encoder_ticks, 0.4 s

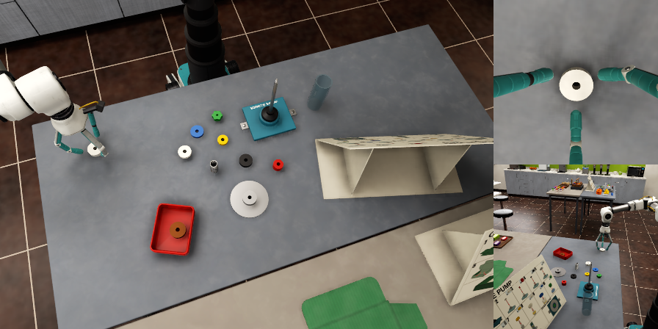R joints 90 94 -101 105 -94 77 -138, 371 -495 846, 0 0 -100, 86 -52 0, 62, tips 0 -37 199, 32 19 199, -32 19 200. Torso joints 342. Base. Camera 935 -310 1791, -32 19 -93, 43 90 4
3067,3119,902,3238,983,2921,477,62,0,-37,199,32,19,199,-32,19,200,342,0,0,2048

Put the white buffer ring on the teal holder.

3052,3114,892,3232,978,2896,477,36,0,-23,200,20,11,200,-19,11,200,342,0,0,2048
